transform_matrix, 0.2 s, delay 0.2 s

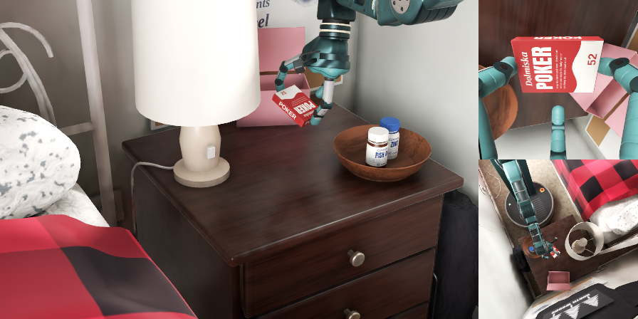R 636 -9 647, 40 12 -91, 89 -26 36, 89, tips 0 -59 153, 50 29 152, -36 21 152. Camera -506 783 1248, 77 -42 -47, -49 -87 -2
matrix: 0.197 0.894 0.403 0.636 0.958 -0.263 0.115 -0.009 0.209 0.363 -0.908 0.647; gripper: 0.089; thumb: 0.000 -0.059 0.153; index: 0.050 0.029 0.152; middle: -0.036 0.021 0.152

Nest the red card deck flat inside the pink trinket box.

matrix: 0.676 0.619 0.400 0.658 0.654 -0.754 0.061 -0.020 0.339 0.220 -0.915 0.652; gripper: 0.075; thumb: 0.000 -0.048 0.153; index: 0.038 0.018 0.151; middle: -0.037 0.021 0.152
